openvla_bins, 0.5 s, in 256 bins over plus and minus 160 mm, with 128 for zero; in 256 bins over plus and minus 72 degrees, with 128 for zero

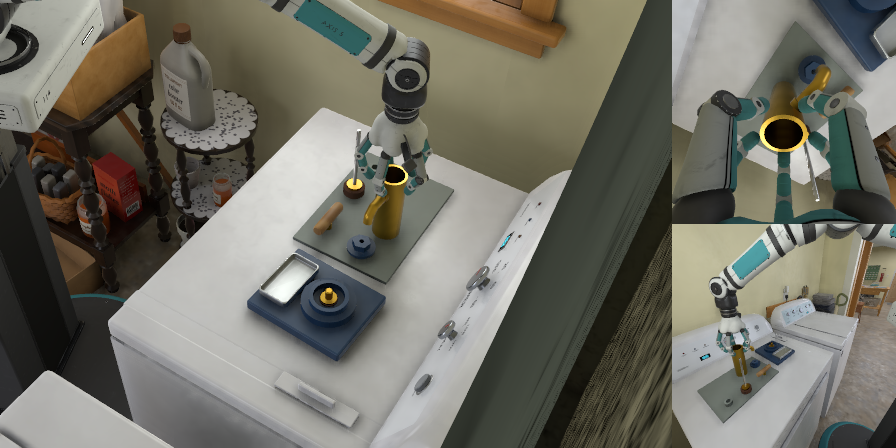R 105 -89 1502, -5 68 73, -68 -56 47, 66, tips 0 -41 147, 39 -13 147, 24 33 147, -24 33 147, -39 -13 147. Base. Camera 1190, 5 -68 -73

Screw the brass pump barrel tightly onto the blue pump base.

128 129 129 128 128 128 79 128 134 128 123 130 128 124 123 128 132 123 128 133 129 128 128 128 128
